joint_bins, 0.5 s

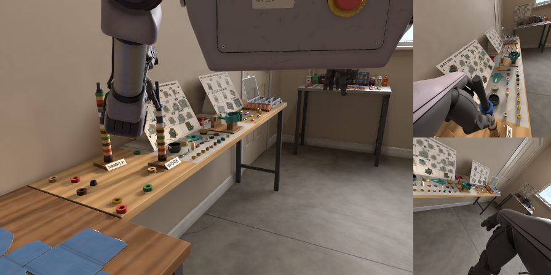R joints -39 132 134 18 -36 119, 465 -290 305, 0 0 -100, 100 0 0, 96, tips 15 -12 123, 26 105 124, 5 106 125, -16 106 122, -40 102 103. L joints 28 16 95 27 -84 22, 615 312 239, 3 -38 -93, -98 -17 4, 15, tips 16 -25 124, 22 -66 126, 5 -44 67, -12 -42 59, -27 -39 54. Torso joints 518. Base. Camera -470 116 445, 95 1 -30, 0 -100 -2

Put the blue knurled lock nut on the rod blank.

128 128 128 128 128 128 255 128 128 128 128 128 128 128 128 128 128 128 128 128 128 128 142 138 106 170 122 77 0 128 128 128 128 128 128 128 128 127 128 129 128 128 128 127 128 128 128 128
